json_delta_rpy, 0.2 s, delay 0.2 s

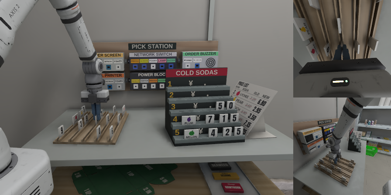R 555 -61 46, 0 0 -100, 8 -100 0, 5. Camera -226 -404 337, 96 15 -24, 15 -99 -1

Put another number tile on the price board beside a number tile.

{"arm": {"position": {"x": -1.0, "y": -0.8, "z": 15.2}, "rotation": {"roll": 0.0, "pitch": 0.0, "yaw": -0.2}, "grip": 0.00}}
